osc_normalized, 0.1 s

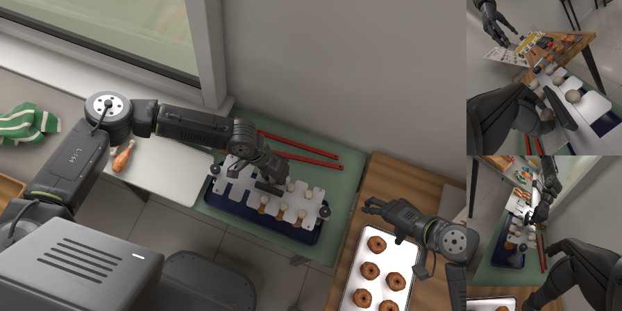R 410 -378 1032, 0 0 -100, 50 86 0, 81, tips 13 -11 103, 20 88 105, 5 90 105, -9 34 55, -18 33 50. L 449 -110 921, 0 0 -100, 0 100 0, 9, tips 13 -24 104, 13 -55 105, 5 -37 55, -8 -35 48, -19 -35 44. Base. Camera 159 -131 1839, 32 15 -93, 38 -92 -2

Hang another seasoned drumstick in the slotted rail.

[0.000, 0.000, 0.000, 0.000, 0.000, 0.000, -1.00, 0.000, 0.000, 0.000, 0.000, 0.000, 0.000, 0.000, 0.000, 0.000, 0.000, 0.000, 0.000, 0.000, 0.000, 0.000, 0.000, 0.000, 0.000, 0.000, 0.000, 0.000, 0.85, 0.000, 0.019, 0.006, -0.006, -0.019, 0.006, 0.000, 0.000, 0.000, 0.000, 0.000, 0.000, 0.000, 0.000, 0.000, 0.000, 0.000, 0.000]
